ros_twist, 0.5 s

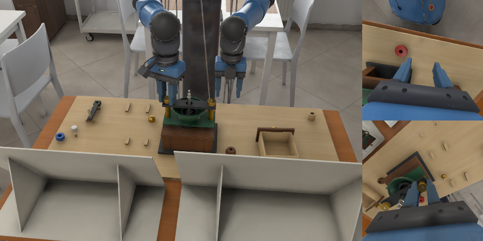R 525 -68 167, 0 0 -100, -38 -92 0, 23. L 381 113 100, 0 0 -100, 0 100 0, 55. Base. Camera 1393 53 787, -78 -7 -63, -9 100 0

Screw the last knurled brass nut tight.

right_twist: {linear: {x: 0.001, y: -0.001, z: 0.000}, angular: {x: 0.00, y: 0.00, z: -2.23}}
right_gripper: {position: 0.000}
left_twist: {linear: {x: 0.000, y: 0.000, z: 0.000}, angular: {x: 0.00, y: 0.00, z: 0.00}}
left_gripper: {position: 0.055}
cmd_vel: {linear: {x: 0.000, y: 0.000}, angular: {z: 0.000}}
